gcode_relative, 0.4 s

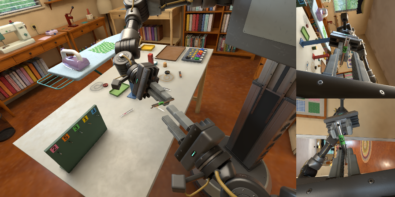R 516 -12 317, -22 96 -18, 35 -10 -93, 9. L 539 49 320, 10 -98 14, -35 10 93, 26. Base. Camera 668 268 597, -26 -72 -65, -90 42 -11

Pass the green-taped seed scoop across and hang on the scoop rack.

T1 G91 G1 X0.1 Y-1.2 Z-0.1 A0.0 B0.0 C0.0 S0.0
T2 G91 G1 X-0.3 Y-0.7 Z-0.6
M100 (base) 40.1 -4.1 -12.1
